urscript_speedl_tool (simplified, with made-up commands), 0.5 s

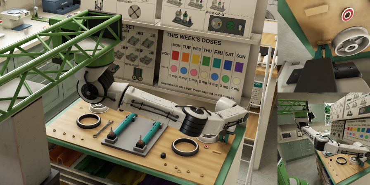R 417 1032 1469, 14 95 29, -90 0 43, 13. Base. Camera 1059, 0 47 88, 100 -1 0

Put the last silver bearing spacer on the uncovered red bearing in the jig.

speedl(in_tool([0.041, 0.070, -0.129, -0.06, 0.01, -0.16]), a=5)
rq_move(254)
set_base([0.000, 0.000, 0.000])
